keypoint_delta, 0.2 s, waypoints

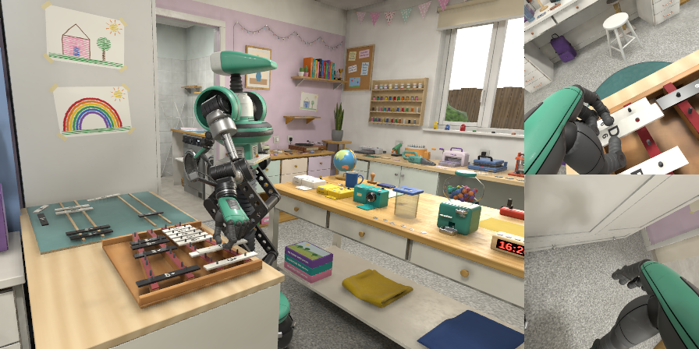R -338 379 1935, 27 96 7, -93 24 27, 96, tips 15 -12 123, 21 106 124, 4 106 125, -13 107 122, -28 104 102. L -96 378 836, -19 97 -14, -60 0 80, 8, tips 18 -30 107, 18 -61 108, 7 -45 63, -10 -43 56, -22 -42 51. Base. Camera 442, 1 20 98, 100 -3 0

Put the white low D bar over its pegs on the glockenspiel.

R500500500t500500500 L503506498506501495496501507t500491495i502511495m500500500r500500500l500500500 B500500500
